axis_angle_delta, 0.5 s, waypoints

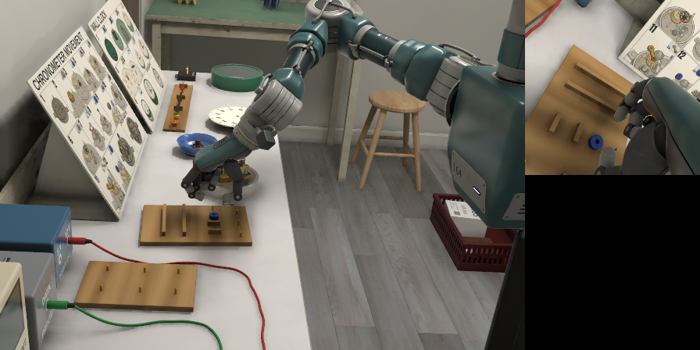R 506 -171 44, 0 0 -100, 99 -12 0, 19, tips 17 23 107, 17 71 108, 6 44 74, -10 40 66, -21 39 60. Camera 600 920 623, -15 -89 -43, -99 13 8

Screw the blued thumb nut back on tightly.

position: -0.1 0.1 -4.1; rotation: 0.20 0.13 0.97 0.5; gripper: 1.6; thumb: 0.0 0.3 0.0; index: 0.0 -0.2 -0.1; middle: 0.1 0.0 0.0; ring: 0.0 0.1 0.0; little: 0.0 0.0 0.1
